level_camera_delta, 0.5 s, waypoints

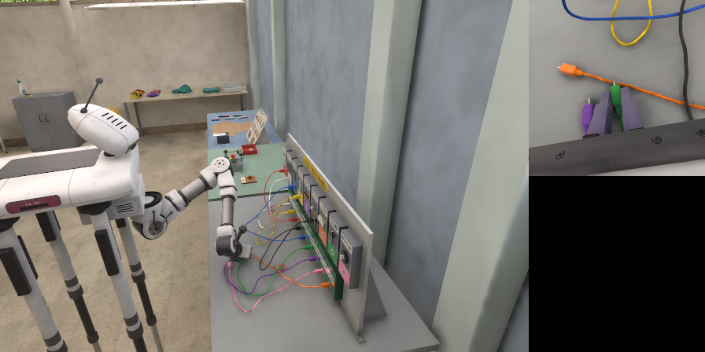R -122 863 1095, 22 70 68, 95 0 -31, 13. Base. Camera 879, -2 42 91, 100 4 0

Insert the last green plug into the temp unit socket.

R501468492499503500487 B500500500
